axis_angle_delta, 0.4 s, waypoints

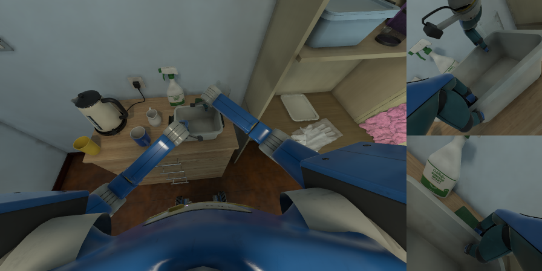R 654 -82 144, -1 -1 -100, 100 -8 -1, 0, tips 16 39 124, 22 52 124, 5 53 125. L 487 45 144, 1 0 -100, -100 2 -1, 2, tips 15 -35 123, 20 -52 125, 3 -52 123. Base. Camera 121 -7 749, 50 -5 -86, -10 -99 0

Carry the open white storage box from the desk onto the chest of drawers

right position: 0.1 0.0 -1.1; rotation: 0.08 -0.99 0.09 0.7; thumb: 0.6 2.6 -1.2; index: -0.3 -2.0 -1.0; middle: 0.0 -0.5 -0.3
left position: -0.1 0.0 -1.1; rotation: 0.05 1.00 0.04 0.9; gripper: 0.0; thumb: 0.2 -2.2 -0.9; index: -0.1 1.8 -0.9; middle: 0.1 0.9 -0.5
base: 0.0 0.0 0.0
